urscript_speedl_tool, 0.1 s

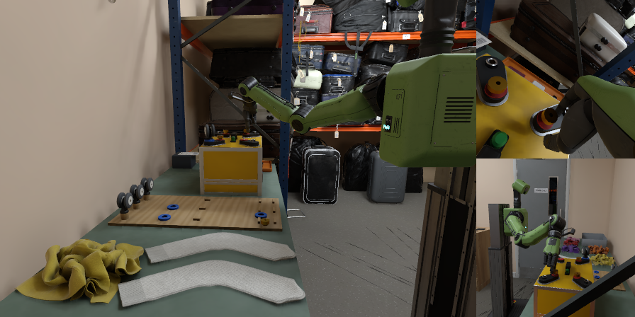R 48 150 1397, 3 100 0, 11 0 99, 19, tips 15 25 124, 14 74 126, 7 44 74, -10 40 66. Base. Camera 391, 0 20 98, 100 0 0

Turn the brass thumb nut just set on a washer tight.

speedl(in_tool([-0.018, -0.004, 0.002, 0.00, 0.00, 0.03]), a=5)
rq_move(216)
set_thumb([0.000, 0.000, 0.000])
set_index([0.001, -0.014, -0.002])
set_middle([0.000, 0.000, 0.000])
set_ring([0.000, 0.000, 0.000])
set_base([0.000, 0.000, 0.00])
